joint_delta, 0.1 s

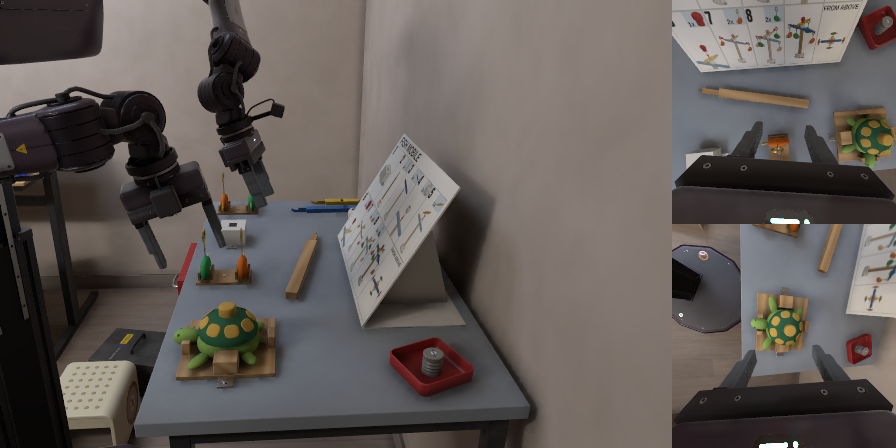R joints -14 11 -35 119 -28 -84 121, 322 5 190, 22 20 -96, 81 52 29, 80. L joints 39 81 -85 132 -38 -50 -50, 317 281 189, 35 9 -93, 23 -97 0, 60. Torso joints 910. Base. Camera 737 -636 524, -26 89 -36, 96 29 3

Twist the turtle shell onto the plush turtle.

R496510498512501506503500 B500500500
